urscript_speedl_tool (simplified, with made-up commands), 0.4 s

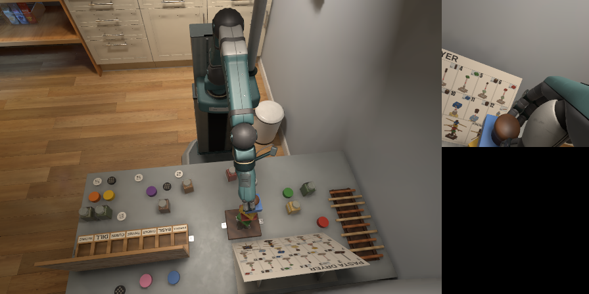R 130 767 253, 26 96 -5, -19 0 -98, 26, tips 9 25 124, 21 68 125, 4 65 125. Base. Camera 1115, 3 86 51, 100 -3 0

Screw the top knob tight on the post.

speedl(in_tool([-0.002, -0.003, 0.001, -0.12, 0.35, 0.37]), a=5)
rq_move(227)
set_thumb([0.007, -0.001, -0.001])
set_index([0.000, 0.000, 0.000])
set_middle([0.000, 0.000, 0.000])
set_base([0.000, 0.000, 0.000])
